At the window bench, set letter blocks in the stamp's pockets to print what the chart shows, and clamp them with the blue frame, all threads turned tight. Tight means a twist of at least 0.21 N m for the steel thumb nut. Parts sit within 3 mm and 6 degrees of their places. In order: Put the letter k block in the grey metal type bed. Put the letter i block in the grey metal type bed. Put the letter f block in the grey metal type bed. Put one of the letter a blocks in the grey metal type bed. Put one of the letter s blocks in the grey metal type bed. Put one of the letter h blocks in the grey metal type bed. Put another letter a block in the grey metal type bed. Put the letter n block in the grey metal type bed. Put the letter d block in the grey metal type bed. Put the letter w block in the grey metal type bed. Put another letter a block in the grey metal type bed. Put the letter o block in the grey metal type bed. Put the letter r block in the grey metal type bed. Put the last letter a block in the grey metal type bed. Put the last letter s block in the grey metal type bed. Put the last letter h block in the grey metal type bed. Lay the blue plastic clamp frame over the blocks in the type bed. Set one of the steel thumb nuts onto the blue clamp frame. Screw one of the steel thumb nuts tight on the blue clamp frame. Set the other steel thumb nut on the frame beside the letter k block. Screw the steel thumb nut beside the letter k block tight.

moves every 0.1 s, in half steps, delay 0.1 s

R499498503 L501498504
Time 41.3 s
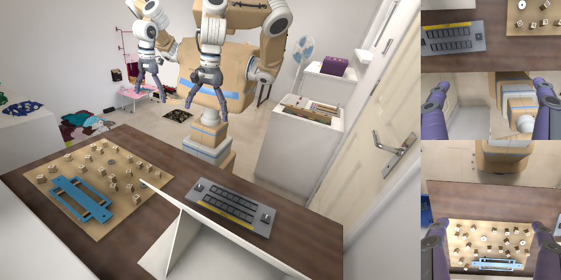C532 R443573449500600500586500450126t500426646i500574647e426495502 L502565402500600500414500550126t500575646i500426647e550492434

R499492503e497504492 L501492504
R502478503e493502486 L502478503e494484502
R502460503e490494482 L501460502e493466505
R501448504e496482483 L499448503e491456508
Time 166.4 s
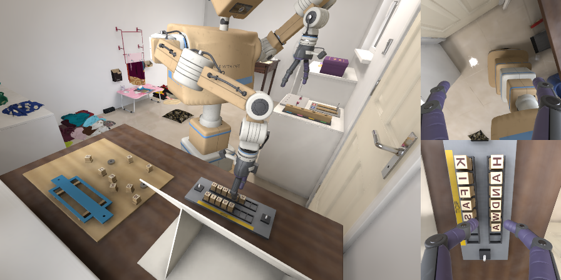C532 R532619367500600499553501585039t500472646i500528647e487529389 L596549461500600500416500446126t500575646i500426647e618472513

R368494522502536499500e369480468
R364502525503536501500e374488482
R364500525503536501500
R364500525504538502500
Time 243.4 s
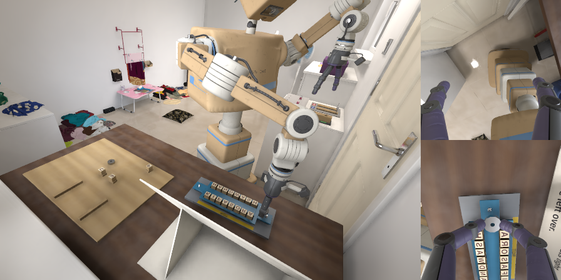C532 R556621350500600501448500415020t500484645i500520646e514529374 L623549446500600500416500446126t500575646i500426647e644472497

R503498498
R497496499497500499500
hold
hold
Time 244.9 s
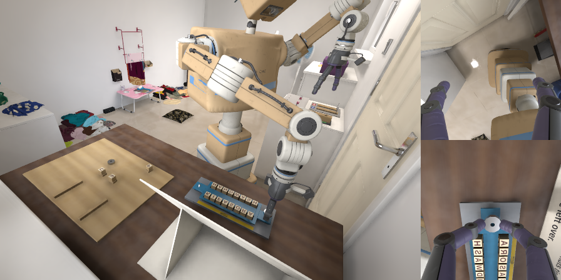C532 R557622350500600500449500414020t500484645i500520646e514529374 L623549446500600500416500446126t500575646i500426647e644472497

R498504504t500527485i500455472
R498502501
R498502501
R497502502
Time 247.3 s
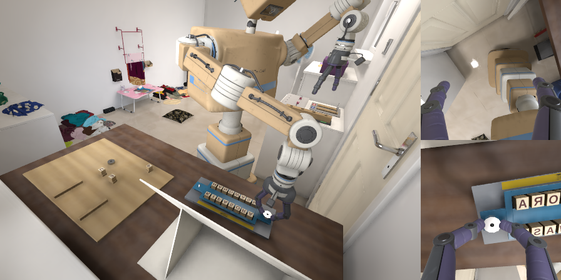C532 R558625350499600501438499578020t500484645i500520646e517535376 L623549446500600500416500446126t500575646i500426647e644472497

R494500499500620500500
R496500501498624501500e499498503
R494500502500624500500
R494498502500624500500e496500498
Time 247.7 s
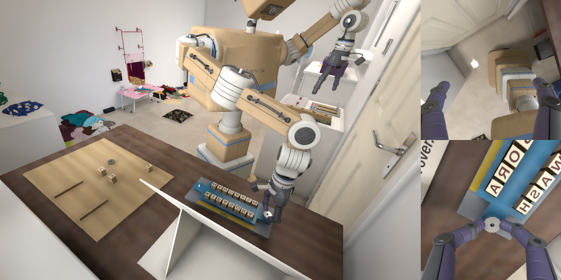C532 R558625349500600501508499600020t500484645i500520646e516535376 L623549446500600500416500446126t500575646i500426647e645471497

R494500502500622500500e496500498
R494500502500620500500e496498498
R495498503500620500500
R495498503500622500500e497504499
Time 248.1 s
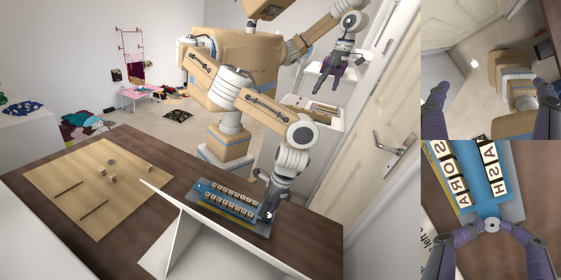C532 R557625349501600501587499550020t500483645i500520646e514535374 L623549446500600500416500446126t500575646i500426647e645471497

R495500503500624500500e499500498
R496500505500622500500
R496500505500622500500e500502500
R496500505500622500500
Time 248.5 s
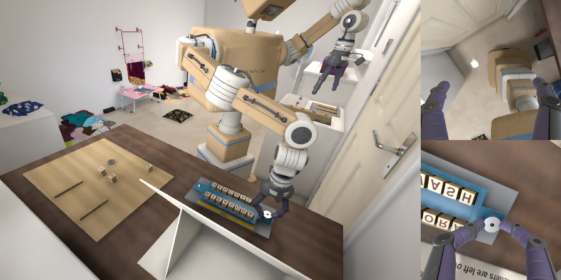C532 R557625350501600500597499476020t500483645i500520646e513535374 L623549446500600500416500446126t500575646i500426647e645471497

R498498504500620500500e507500503
R498500504500614500500
R498500504500574500500
R497500502500530500500
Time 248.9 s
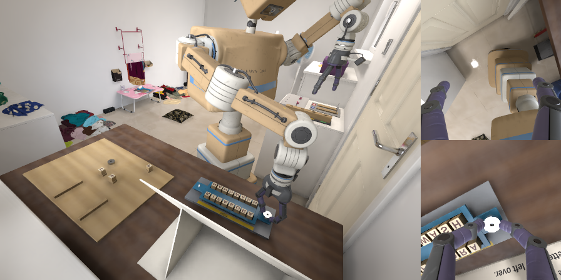C532 R557625350501600499539499408020t500483645i500520646e513536374 L623549446500600500416500446126t500575646i500426647e645471497

hold
hold
R498498501t500522490i500465481
R499496498503498501500t500508498i500487496
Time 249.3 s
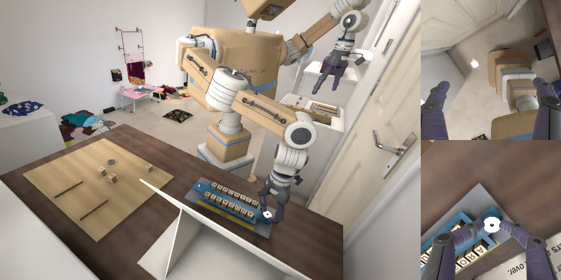C532 R557625350501600499534499406020t500483645i500520646e513536374 L623549446500600500416500446126t500575646i500426647e645471497

R499494498t500499500i500501500
R497492499500494500500t500498499i500503500
R498492501500476500500t500498499i500504500
R498492501500452500500e511478502
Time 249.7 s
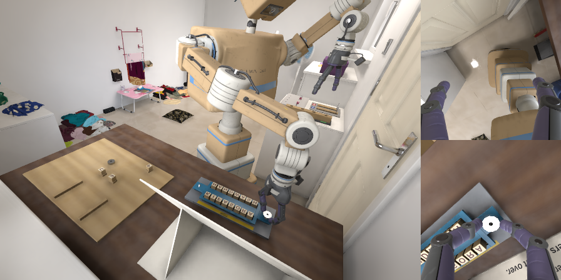C532 R557625350500600500540500408027t500478645i500522646e514536375 L623549446500600500416500446126t500575646i500426647e645471497

R498494504500422500500i500501500e508472502
R497494502500400500500
R497496502500388500500
R498496501500386500500t500498500
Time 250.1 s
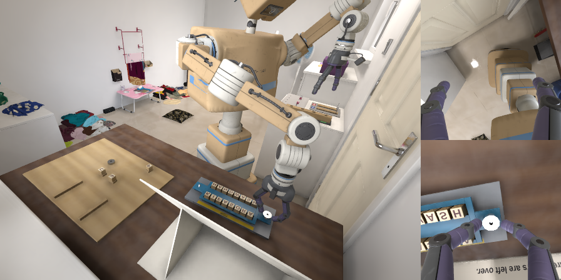C532 R557624350500600500588500452028t500478645i500523646e515530375 L623549446500600500416500446126t500575646i500426647e645471497

R498498504500384500500i500501500
R498498504500386500500t500497501
R498496504500384500500i500501501
R498496501500384500500e508500504
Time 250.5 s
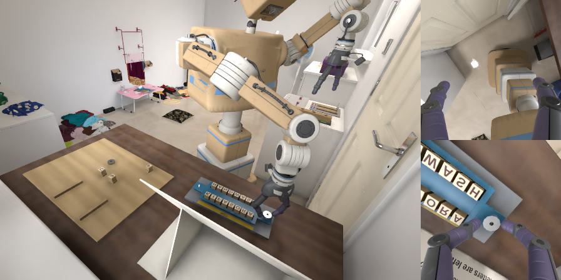C532 R557624350499600500597500522032t500476646i500524646e516528375 L623549446500600500416500446126t500575646i500426647e645471497

R498496501502386499500
R497498502502386499500e501510502
R498496504499382498500
R495498503500386500500e504506502
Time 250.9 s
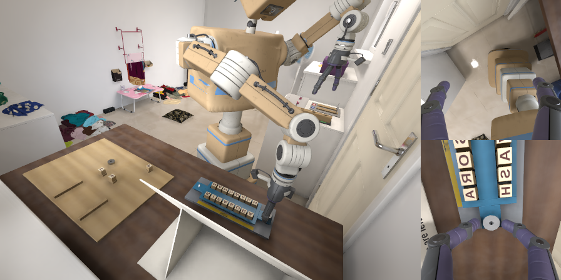C532 R557624350500600501549499587033t500475646i500525647e516527375 L623549446500600500416500446126t500575646i500426647e645471497

R498496501500386500500e508504504
R499498503500384500500e508506504
R499498503499386498500e504506499
R498498504500386500500
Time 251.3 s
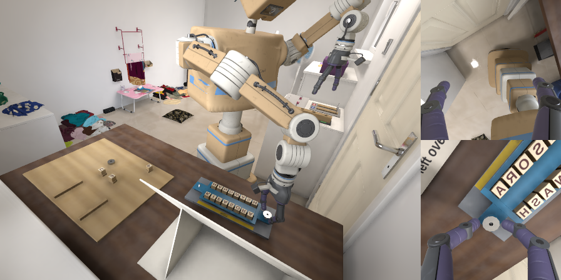C532 R557624350500600500470500595033t500475646i500525647e516527375 L623549446500600500416500446126t500575646i500426647e645471497

R497498502500384500500e505504504
R498496501499384498500e502506499
R497498502500382500500e501508502
R497496502500382500500e502506503
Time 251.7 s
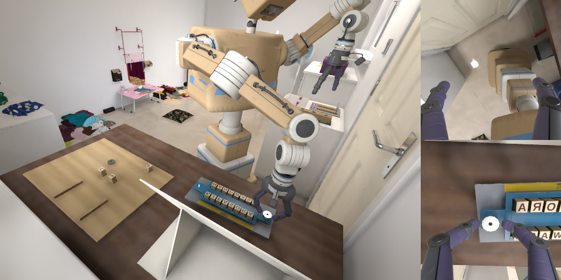C532 R557624350500600500406500533033t500475646i500525647e516527375 L623549446500600500416500446126t500575646i500426647e645472497

R498496504500384500500
R498498501500386500500e505504504
R498500501500384500500 Le501502494
R497500502500392500500e502508503
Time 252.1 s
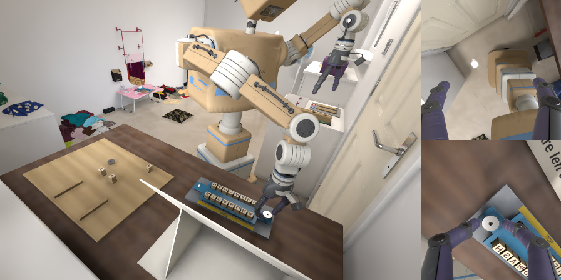C532 R557625350499600500412500453033t500475646i500525647e516527375 L623549446500600500416500446126t500575646i500426647e644472497

R498498501499422498500
R495506503502458499500
R498500501500484500500
hold
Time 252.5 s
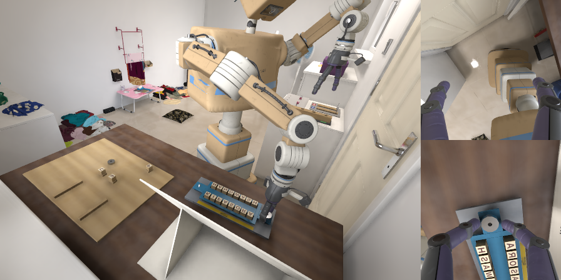C532 R557625350500600500435500424033t500475646i500525647e516527375 L623549446500600500416500446126t500575646i500426647e645471497

hold
R497498502500500500500
hold
Rt500505500i500494500
R498496504500498500500
R498496504500496500500t500505500i500494500
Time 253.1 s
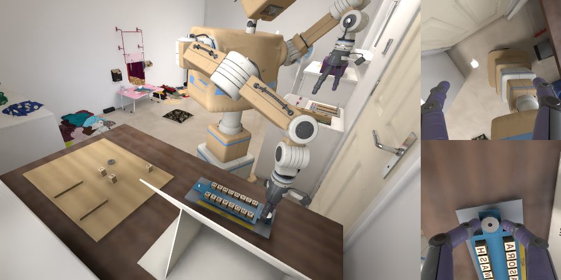C532 R557625350500600500436500423028t500477646i500522647e516527375 L623549446500600500416500446126t500575646i500426647e645471497

R498498501500496500500t500500499i500494500
R498498501t500507497i500490496
Rt500519492i500473487
R498496504499504498500t500530486i500461476
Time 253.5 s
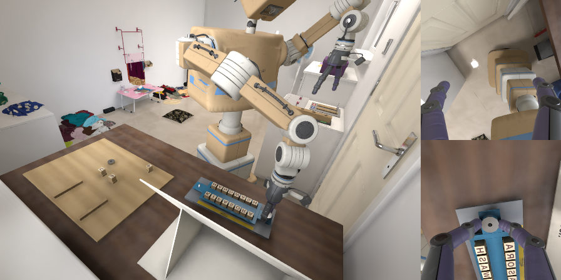C532 R557625350499600500437500422021t500480645i500518646e516527375 L623549446500600500416500446126t500575646i500426647e645471497

R498496504499524498500t500532484i500458473
R498496501500548500500
R498496501500578500500
R498496501500602500500
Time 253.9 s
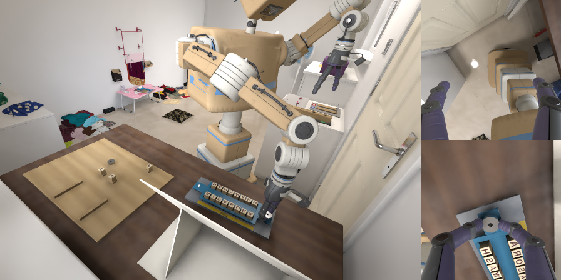C532 R557626350500600500416500446020t500481645i500518646e516529375 L623549446500600500416500446126t500575646i500426647e645471497

R498496501500614500500
R498496501500620500500
R498496501500618500500
R497496502500618500500
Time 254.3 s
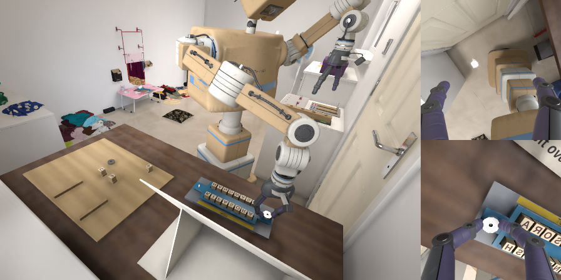C532 R557626350500600500401500515020t500481645i500518646e515532375 L623549446500600500416500446126t500575646i500426647e645471497

R497496502498616501500e505508504
R497496502498620501500
R497496502500618500500e507500503
R496496501500620500500e505498504
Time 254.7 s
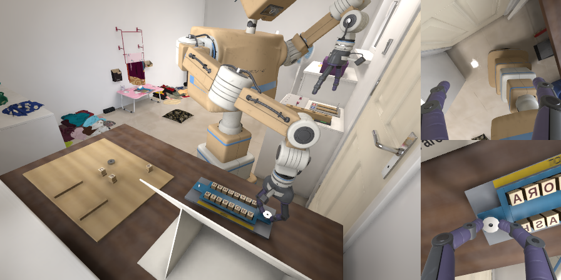C532 R557626350500600500454500589020t500481645i500518646e515535375 L623549446500600500416500446126t500575646i500426647e645471497

R497496502500620500500
R497496502500618500500e502502503
R497496502500618500500e507496503
R497496502500618500500
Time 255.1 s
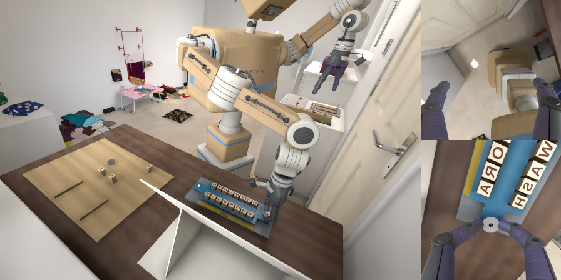C532 R557626350500600500526500597020t500481645i500518646e514535375 L623549446500600500416500446126t500575646i500426647e645471497

R497496502500620500500e507502503
R497496502500618500500
R497496502500618500500e507498503
R497496502500616500500e507496503
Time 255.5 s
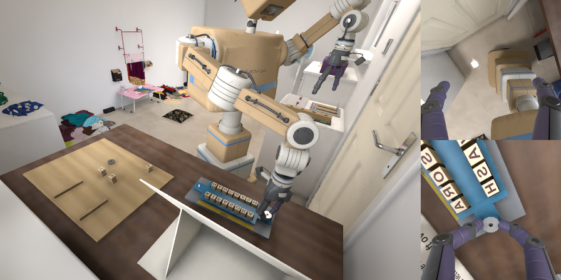C532 R557626350500600500594500535020t500481645i500518646e514535375 L623549446500600500416500446126t500575646i500426647e645471497

R497496502500618500500
R497496502500620500500e507502503
R497496502500620500500
R497496502500616500500e507498503
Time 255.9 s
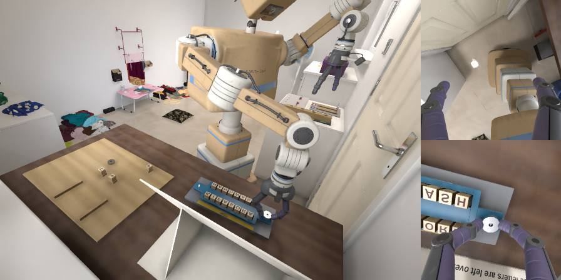C532 R557626350500600500593500463020t500481645i500518646e515535375 L623549446500600500416500446126t500575646i500426647e645471497

R498496504500618500500e507496503
R498496504500610500500
R497496502500572500500
hold
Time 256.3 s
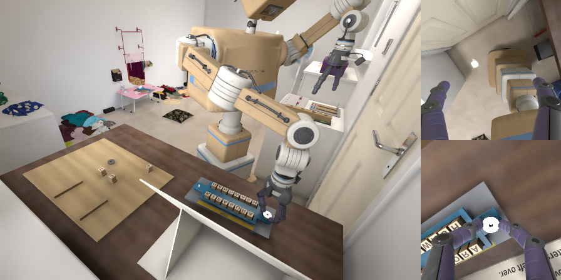C532 R557626350500600500539500408020t500481645i500518646e515535375 L623549446500600500416500446126t500575646i500426647e645471497

hold
hold
Rt500516494i500476490
R498494504t500499500i500499500
R498492504t500498500i500502500
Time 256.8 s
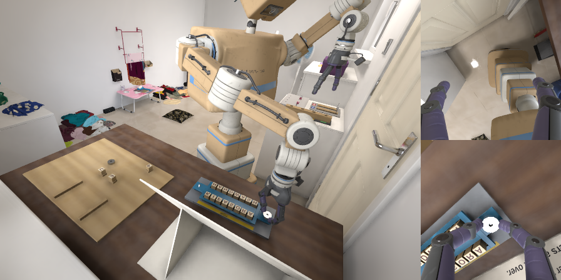C532 R557626350500600500534500406022t500480646i500519647e515536375 L623549446500600500416500446126t500575646i500426647e645471497

R498492504500494500500t500496500i500503500
R497492502500476500500i500503499
R497492502500454500500t500498500
R498494504500424500500i500503500
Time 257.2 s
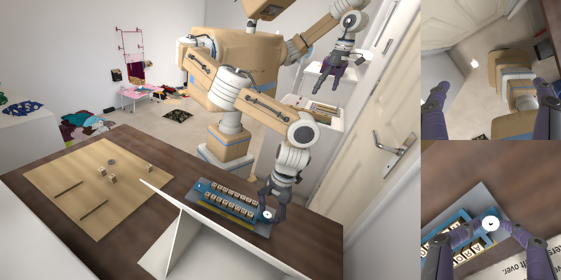C532 R557625350500600500549500413029t500476646i500522646e514535375 L623549446500600500416500446126t500575646i500426647e645471497

R498496504500400500500e507478503
R498498504500388500500t500499500
R497496502500384500500
R497496502500384500500
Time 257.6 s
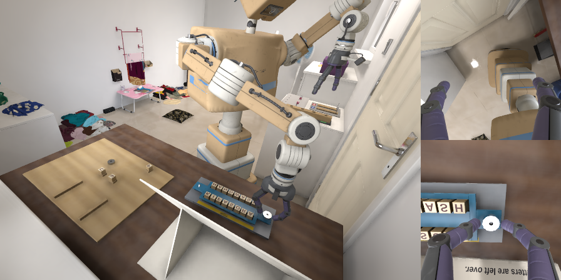C532 R557625350500600500592500460032t500476646i500524647e515531375 L623549446500600500416500446126t500575646i500426647e645471497

R498496501500382500500
R498496501500382500500
R497498502500386500500e507496503
R498496504500386500500e504504502
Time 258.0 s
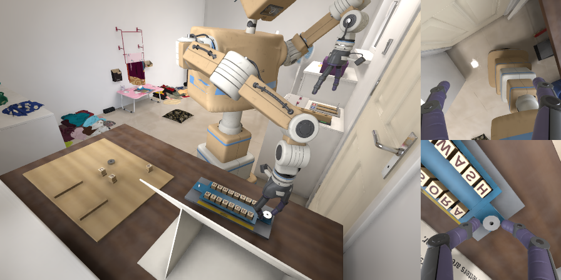C532 R557624350500600500586500551032t500475646i500524647e516527375 L623549446500600500416500446126t500575646i500426647e645471497

R498498504500384500500
R498498501500384500500e505506504
R498498501500384500500
R497498502500386500500e504506502
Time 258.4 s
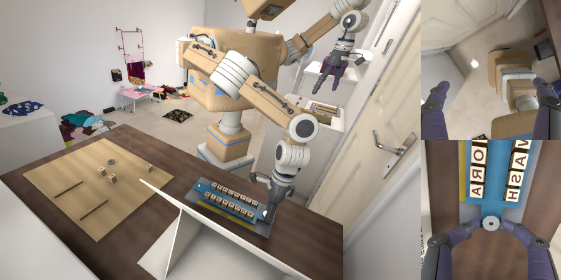C532 R557625350500600500521500598032t500475646i500524647e516527375 L623549446500600500416500446126t500575646i500426647e645471497

R498496504500384500500
R497496502500384500500e504506502
R498496501500384500500e505508504
R497498502500384500500e504508502
